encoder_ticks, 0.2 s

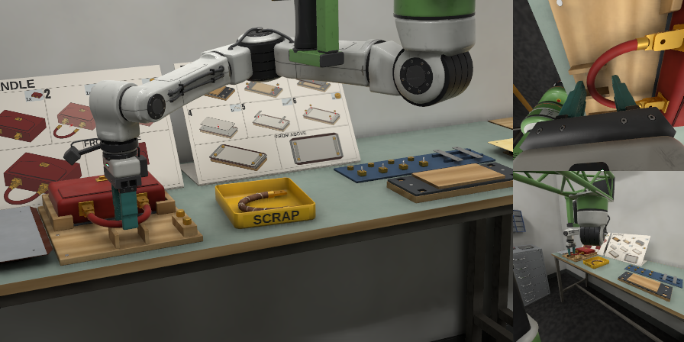R joints -17 92 -97 97 91 -83 -147, 638 482 41, 0 0 -100, 99 -17 0, 48. Torso joints 292. Base. Camera -758 1048 563, 82 -50 -28, -53 -85 -4
1857,3092,943,3150,3083,1105,375,48,292,0,0,2048

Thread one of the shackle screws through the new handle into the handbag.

1860,3099,951,3154,3090,1098,377,48,292,0,0,2048
